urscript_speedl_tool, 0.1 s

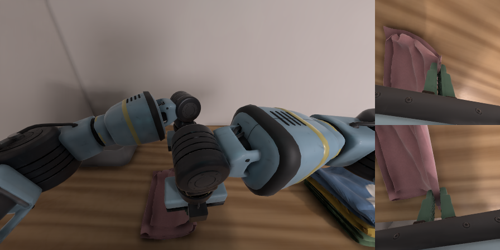R 14 331 164, 0 99 16, 99 -2 12, 12. L -4 333 317, 2 100 -1, 99 -2 12, 4. Base. Head 0 30. Camera 1184, 0 50 87, 100 0 0

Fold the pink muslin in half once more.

speedl(in_tool([0.037, -0.040, -0.135, 0.02, 0.28, -0.17]), a=5) # right
rq_move(241) # right
speedl(in_tool([0.014, -0.064, -0.136, -0.02, 0.16, -0.18]), a=5) # left
rq_move(255) # left
set_base([0.000, 0.000, 0.00])
set_head([0.00, 0.00])
